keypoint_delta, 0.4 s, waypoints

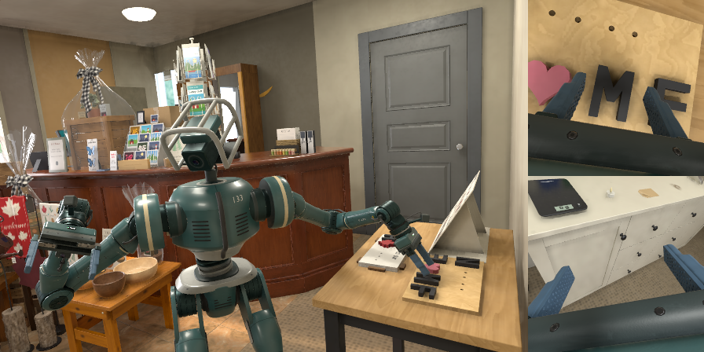R -456 275 709, 26 44 -86, -80 -40 -45, 110. L 482 508 1071, 47 82 -32, -55 -1 -83, 71. Base. Camera 570, -1 16 99, 100 9 0

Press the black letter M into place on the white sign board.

L499533501501501500502500500 B500500500
